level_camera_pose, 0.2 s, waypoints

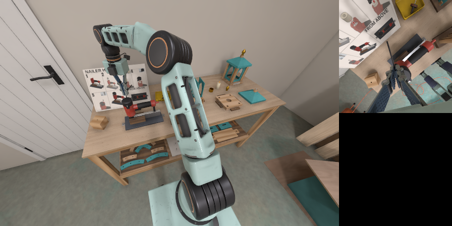R -258 391 544, -1 100 0, 98 1 -19, 3. Base. Camera 618, 0 72 69, 100 0 0
R435598386499600500598501481003 B500500500

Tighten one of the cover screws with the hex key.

R436598386500600500577500437000
